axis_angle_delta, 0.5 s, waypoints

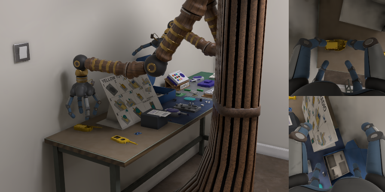R 350 -444 277, 56 26 -78, 6 -96 -27, 195, tips 0 -110 179, 109 0 179, 0 109 179, -109 0 179. L 691 5 94, 0 0 -100, -91 -42 0, 95, tips 0 57 179, 57 0 179, 0 -57 179, -57 0 179. Base. Camera 296 2001 783, 3 -96 -28, -100 -3 -1

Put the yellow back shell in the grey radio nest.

right position: 0.0 0.0 -0.6
left position: 0.1 -0.1 -7.2; rotation: 0.72 0.03 -0.69 0.8; gripper: 9.5; thumb: 0.0 0.0 0.0; index: 0.0 0.0 0.0; middle: 0.0 0.0 0.1; ring: 0.0 0.0 0.0
